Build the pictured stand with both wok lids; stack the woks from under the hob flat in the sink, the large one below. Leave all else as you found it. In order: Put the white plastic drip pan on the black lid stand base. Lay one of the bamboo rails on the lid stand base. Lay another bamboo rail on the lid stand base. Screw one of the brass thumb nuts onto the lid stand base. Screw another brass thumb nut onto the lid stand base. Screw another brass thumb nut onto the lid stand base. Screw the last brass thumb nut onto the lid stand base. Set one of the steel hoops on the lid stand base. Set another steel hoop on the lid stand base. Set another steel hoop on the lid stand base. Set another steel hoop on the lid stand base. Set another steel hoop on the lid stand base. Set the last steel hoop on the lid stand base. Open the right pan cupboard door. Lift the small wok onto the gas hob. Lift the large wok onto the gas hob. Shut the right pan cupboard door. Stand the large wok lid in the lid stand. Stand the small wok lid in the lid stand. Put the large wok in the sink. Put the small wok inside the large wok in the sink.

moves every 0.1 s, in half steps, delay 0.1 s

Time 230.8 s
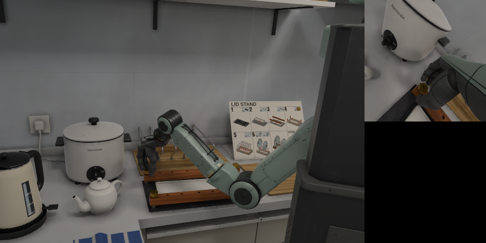C518 R473637521500600500446500584039t520527649i531585650m508585650r487548579e559624464

R502470500
R500482500
R500494500
hold
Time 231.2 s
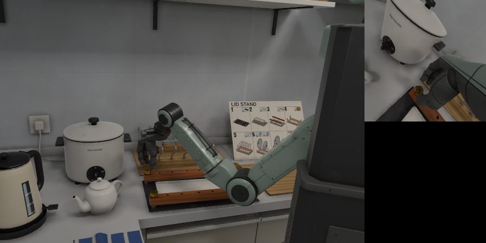C518 R473631521500600500446500584039t520527649i531585650m508585650r487548579e556622465

hold
R504466502500498500500t500503500i500497500m500497500
R512430506502494502500t500505500i500495500m500495500
R532416516502486504500m500495500
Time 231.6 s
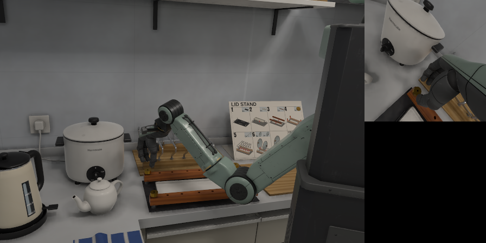C518 R474626521500600500445500583036t520529649i531583650m508583650r487548579e556621466

R552426525502478506500t500504500i500495500m500495500
R570450537502470508500i500499500m500499500
R578476541502466508500t500511498i499495499m500495499r500500498
R580492545502466508500t499501500i500499500m500499500r500500501
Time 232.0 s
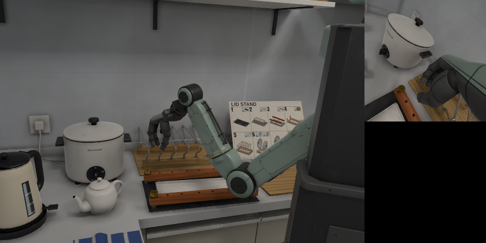C518 R486612528494600502431494572026t520533649i531578650m508579650r487548579e558620473

R578498549502466508500t500504499i500497499m500497499r499500500
R575500553502464510500t500496501i501501501m500502501r500500501
R571498557502464510500
R569498561502466510500
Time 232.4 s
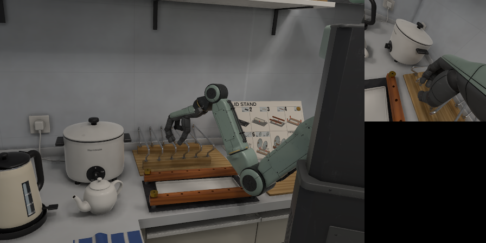C518 R502611539487599502414487550021t520537648i531577650m508577650r486548579e572623482

R565498565504466510500
R561500569504466510500
R557500575502466510500
R555498581502466508500
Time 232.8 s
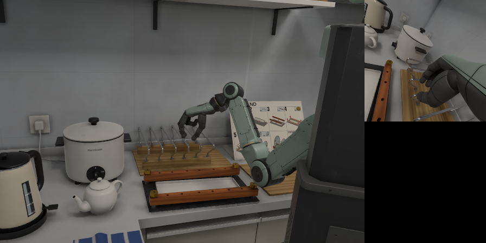C518 R515611554479598500406479526024t520535649i531577650m508578650r487548579e583621493

R551498583504466508500
R543498580504468510500
R537498574502472508500
R533498568504476506500
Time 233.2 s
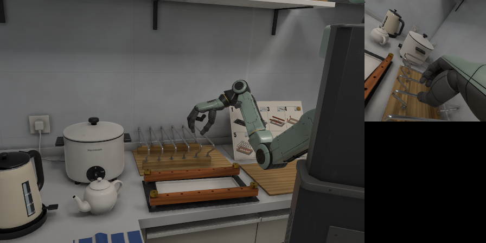C518 R526611572472596496404472501024t520535649i531577650m508578650r487548579e590612507

R527498562504480506500
R523500556502482506500
R523500554502482504500
R520510546504484504500
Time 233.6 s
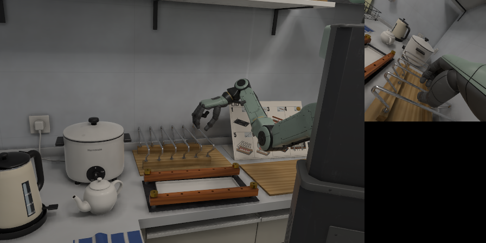C518 R531610585469595492407468484024t520535649i531577650m508578650r487548579e593598519

R516522538504486504500
R512528534502488502500
R508518522
R504508508
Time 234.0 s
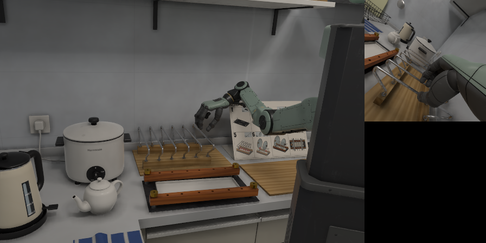C518 R534615593467594490410466474024t520535649i531577650m508578650r487548579e595585527

R502502500502500500500
hold
hold
R496516500
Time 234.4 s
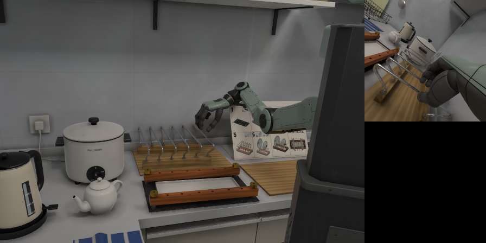C518 R535615593467594491410466474024t520535649i531577650m508578650r487548579e595584528

R494530498498500500500
R492534496
R492526496
R496514498
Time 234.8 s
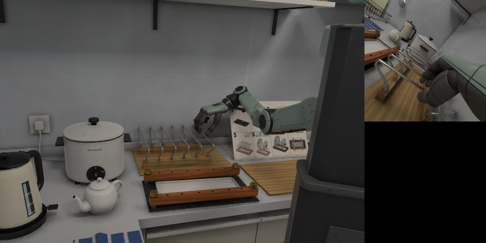C518 R533621593467594490410466474024t520535649i531577650m508578650r487548579e595585528

hold
hold
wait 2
Rt500504500i500495500m500496500
Rt500505500i500494500m500494500
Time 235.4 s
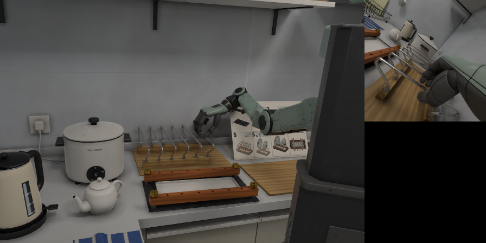C518 R533622593467594490410466474024t520535649i531577650m508578650r487548579e594585527

Rt500505500i500493500
Rt500504500i500493499m500494499
Rt500504500i500493499m500494499
Rt500504500i499494500m500495500
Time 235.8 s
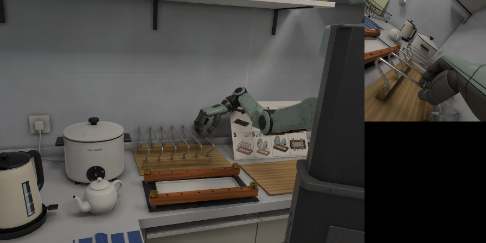C518 R533622593467594490410466474012t520540649i531570650m508572650r487548579e594585527

Rt499504500i499495500m500495500
Rt500499500i499501500m500495500
Rt500502500i500497499m500499500
Rt501512497i499493498m500497498r500500499
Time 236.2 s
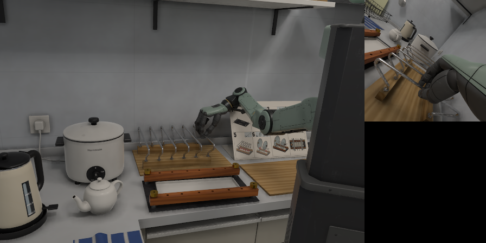C518 R533622593467594490410466474005t519542649i531566651m508566650r487548579e594585527

Rt502522492i498489496m499493495r500500496
Rt503527489i497486494m499489494
Rr500500496
Ri497486495m499489495r500500497
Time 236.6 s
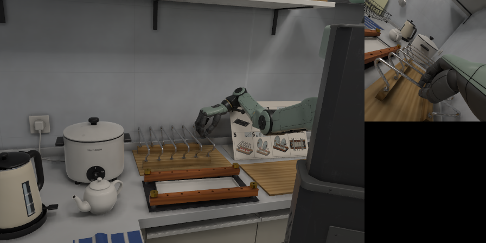C518 R533622593467594490410466474002t520544649i531565650m508565649r487549576e594585527

Rr500500497
Rr500501497
hold
Ri496486494r500501497
hold
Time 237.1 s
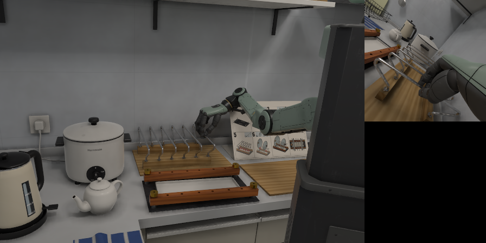C518 R533622593467594490410466474002t520544648i532564651m508565649r487550571e594585527

Rr500501497
R500490500
R500476500
R500466500i496486494r500501499
R502462500
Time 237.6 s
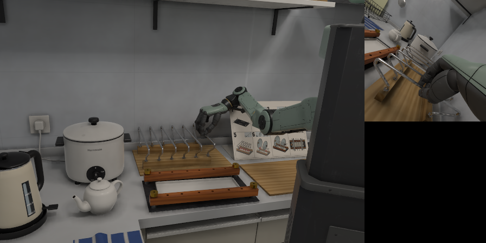C518 R533620593467594490410466474002t520544648i532564650m508565649r487551568e594585527

R502462500
R500464498
R500472498
R500486500
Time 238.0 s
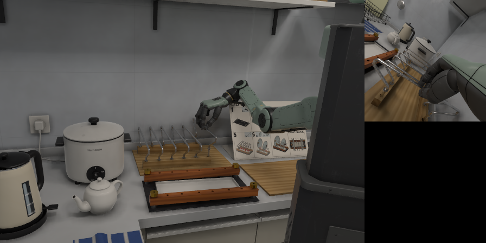C518 R533612593467594490410466474002t519544648i531564650m508565649r487551567e594583528

hold
R500498500
hold
R500478498t504523492i496487495m499490496
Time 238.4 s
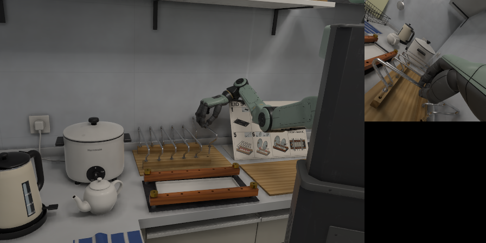C518 R533611593467594490410466474002t519544648i531564650m508565650r487551567e594583528

R498444494t504522492i497488495m499491496
R492418480500502500500t504520493m499492496
R482412460i497489495
R471428442t503519494i497489496
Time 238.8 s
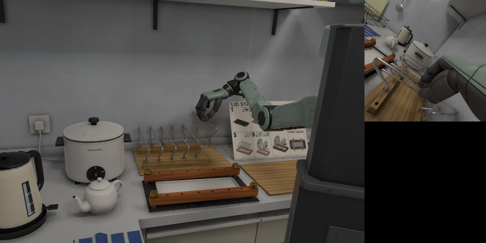C518 R532600591467594491410466475002t520543649i531564650m508565650r487551567e593582529

R463452428500502500500i497490496m499493496
R459474420
R455488412498502500500t503519494
R453496404t504518494m500493497
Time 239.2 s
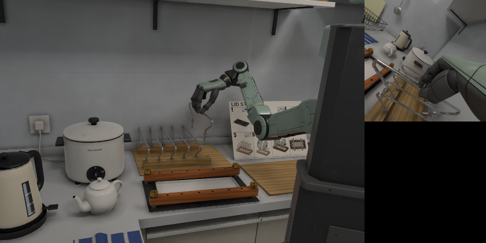C518 R525589576467594492409466476002t519543649i531564650m508565649r487551567e589591523

R451500400498502500500
R451498400
R451498402498502500500
R451500402
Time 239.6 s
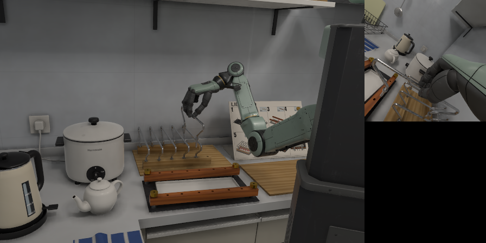C518 R514588555467594492408467478002t520543649i531564650m509565650r487551567e582603512

R451500402498502502500
R451500402
R451498400498502500500
R451502402
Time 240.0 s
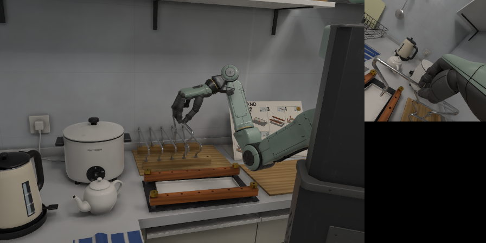C518 R503588533467594493408466480002t520543649i531564650m509565650r487551567e576611501

R453512404500502500500
R457530410
R463556424500502500500
R471576444
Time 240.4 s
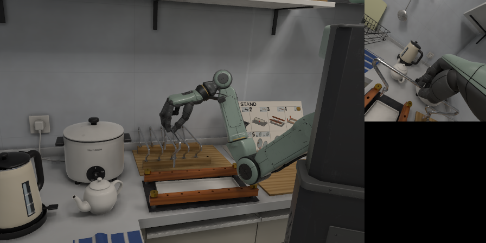C518 R493592512467594493407467482002t520543649i531564650m509565650r487551567e570618488

R484584468
R496574486
R500542496
R500512500
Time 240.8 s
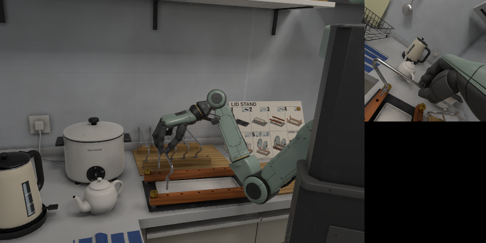C518 R489609504468594494407467483002t520543649i531564650m509565650r487551567e575628475

hold
R502498500
hold
hold
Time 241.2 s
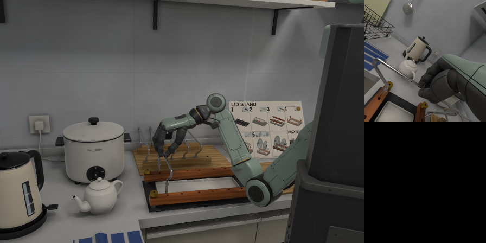C518 R489611504467594493407467482002t520543649i531564650m509565650r487551567e576629475

hold
hold
R504500498502500500500
R504502496504500500500
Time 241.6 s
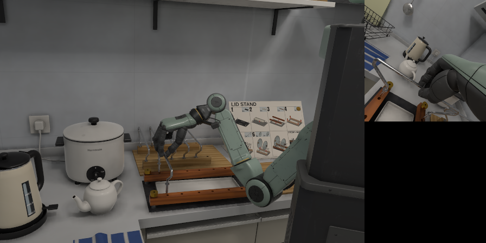C518 R489611504467594493407467482002t520543649i531564650m509565650r487551567e576629475

hold
hold
hold
R502502500500500496500
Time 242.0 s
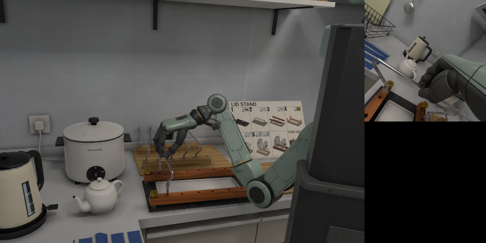C518 R489611503467594495407467482002t520543649i531564650m509565650r487551567e577629474

R502506500
R500510500
R500512500500500498500
R500508500
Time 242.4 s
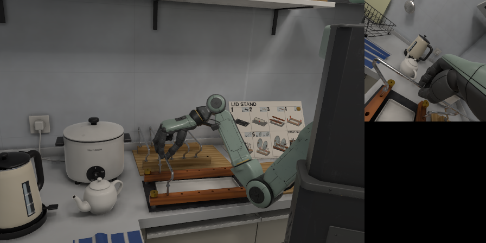C518 R490613503469595495407469482002t520543649i531564650m509565650r487551567e577629473

hold
hold
hold
R502512500t504521492i498489495m499492496
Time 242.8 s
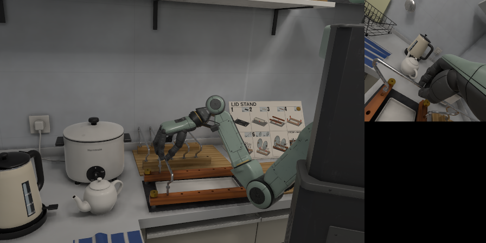C518 R490614503470595495407469482002t520543649i531564650m509565650r487551567e577630473

R502524500t504526490i497486494m499490495
R500530498
R500524500t502518493i497489496m499493497
R500522500t501518493m499494497
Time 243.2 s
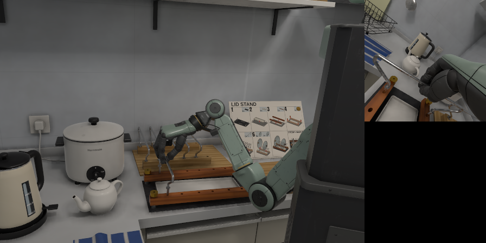C518 R490618503470595495407469482000t521552646i531561649m508560647r487551567e579631471

R500518500
R500510498t502519492i497488495m499494497
hold
R500500500
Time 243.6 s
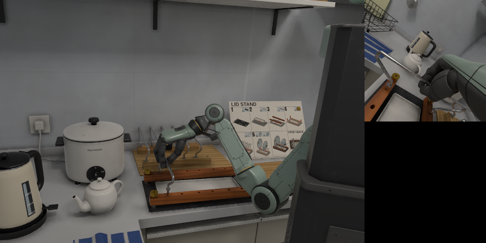C518 R490622503470595495407469482000t521552647i531561650m508559647r487551567e580632469

Rm500494497
hold
Rt501515494i497491496m500495498r499501498
Rt501516493i497490496
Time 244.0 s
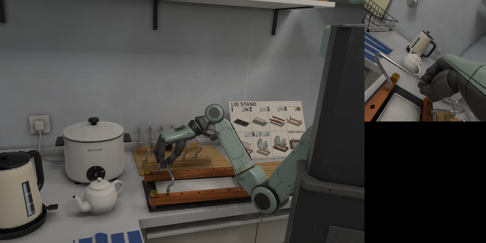C518 R490622503470595495407469482000t521552647i531561649m507559647r487551567e580632469

Rt502518492i496489495m499494496r500501499
Rt501510495i498495497m500500498r500499503
Rt500495500i499507500m501511501r500499507
Rt499484502i502514501m501518503r500498509
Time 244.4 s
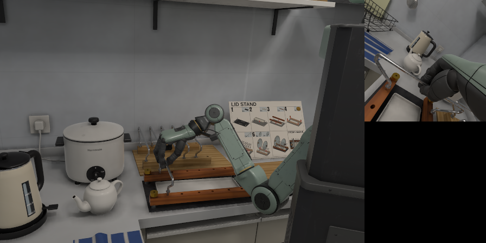C518 R490622503470595495407469482000t520552647i531561649m507559647r486552566e580632469

Rt499483503i502514501
Ri500510501m500509502r500499506
Rr500498505
Rm500501500
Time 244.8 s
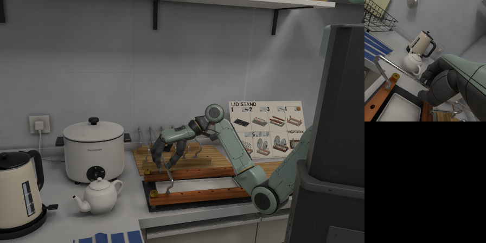C518 R490622503470595495407469482021t519536649i532576650m508577650r486550576e580632469

hold
hold
hold
hold
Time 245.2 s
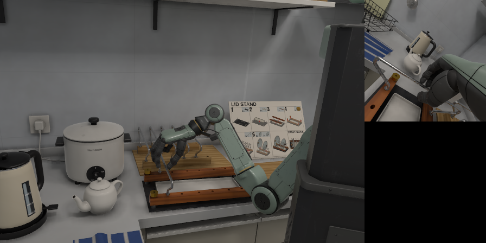C518 R490622503470595495407469482024t520535649i531577650m508577650r486548579e580632469

hold
hold
R500496500
R504476500
R504454500
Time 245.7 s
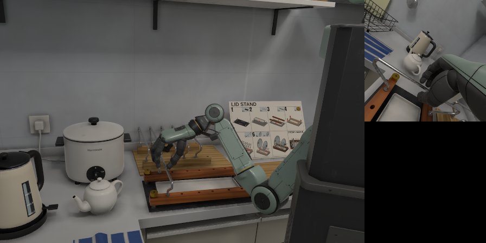C518 R490621503470595495407469482024t520535649i531577650m508577650r486548579e580632470

R488446498
R470452496
R472480496
R486510498
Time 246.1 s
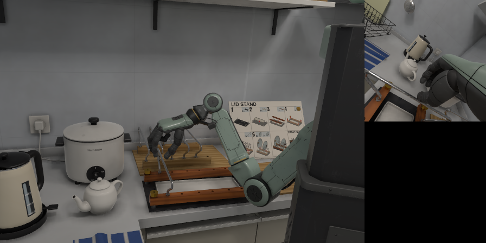C518 R486611503470595495407469482024t520535649i531577650m508578650r486548579e574628474

R496524500
R500526500
R500526500
R500526500
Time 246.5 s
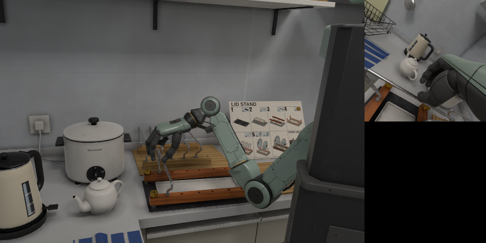C518 R485615503470595495407469482022t519537649i531577650m508578650r486548579e575629473

R498524500
R496522500t500493502
Rt500490502
Rt500488502
Rt500487503
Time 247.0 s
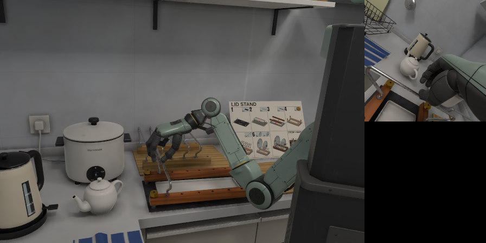C518 R486616503470595496407469482016t519542647i531577650m508578650r486548579e575629472

Rt500485503
Rt500484504
Rt500483504
R498516500t500482504
R498498500t500481504
R498478500t501481503
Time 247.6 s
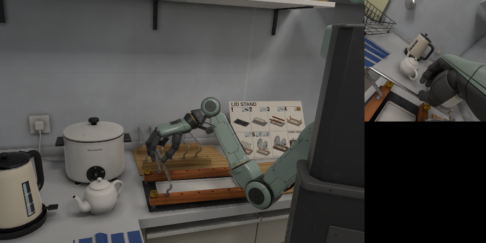C518 R485616502470595495406470482021t519537648i531577650m508578650r486548579e575629472

R498480500t501489501
Rt500507499
Rt500512498
hold
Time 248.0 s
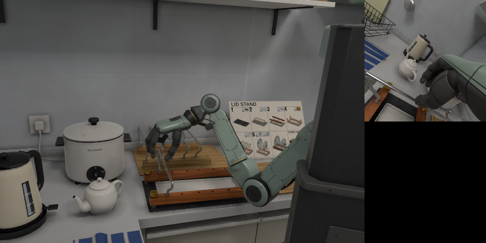C518 R485613502470595495406470482032t520526650i531577650m508578650r486548579e573628474

Rt500506499
hold
hold
R500500500
hold
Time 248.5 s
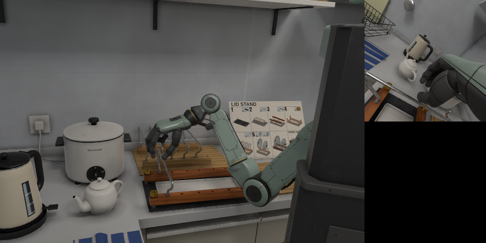C518 R485612503470595495407469482024t520535649i531577650m508578650r486548579e573628474

hold
hold
R512500528
R525498560500498500500
R535498582
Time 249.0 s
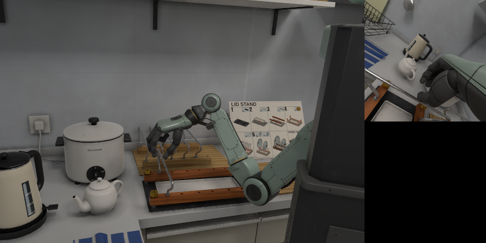C518 R486613507470595495407469482024t520535649i531577650m508578650r486548579e574628475

R539498592498498502500
R541498596500496502500
R543498596
R541498596500498500500
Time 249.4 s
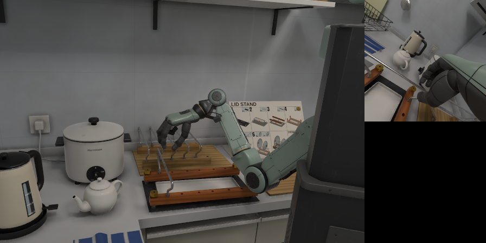C518 R495612527469595494407468479024t520535649i531577650m508578650r486548579e577623486

R541498596
R541498596500498502500
R541496594500498502500
R541496594500498500500
